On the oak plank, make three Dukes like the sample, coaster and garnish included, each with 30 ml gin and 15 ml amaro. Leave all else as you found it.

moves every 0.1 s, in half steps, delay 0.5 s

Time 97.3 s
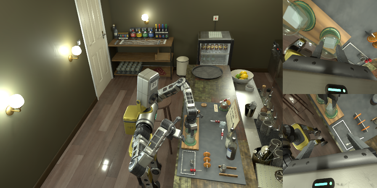C532 R534758515527587541584500445110e474752454 L567788552500600500521500402040e563721623

L597512552498534496508e523528543
L598522554498536496500e526534539
L598522554500536496507e522534535
L598520554500536496500e519532528
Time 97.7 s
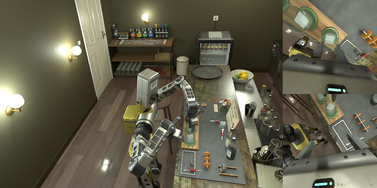C532 R534758515527587541584500445110e474752454 L569777553500600500517500401038e562719625

L598520554498536496500
L598520554499536494500
L599520552499536494500
L597520552499536494500
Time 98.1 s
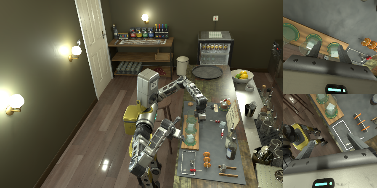C532 R534758515527587541584500445110e474752454 L589778564503600498493498400054e566724634

L595520552498534496500
L587516547500532496500
L576514539500528496500
L551510526500520496500
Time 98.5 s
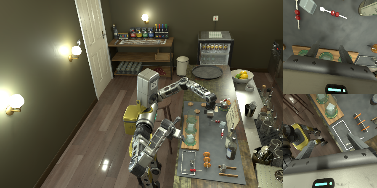C532 R534758515527587541584500445110e474752454 L610782576505600497467498406061e570731639

L528506515500512496500
L513502506
hold
L502500500500502500500
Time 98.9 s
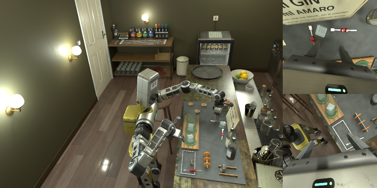C532 R534758515527587541584500445110e474752454 L630786587506600494445499417061e573739638

hold
hold
hold
L502522498500502500500
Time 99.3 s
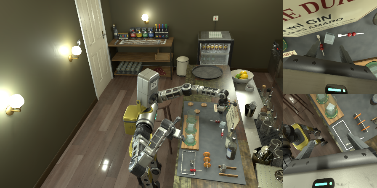C532 R534758515527587541584500445110e474752454 L638788591508599494436500423061e574742634

L504544498498506500500e503514506
L506554499
L504550498
L502538498
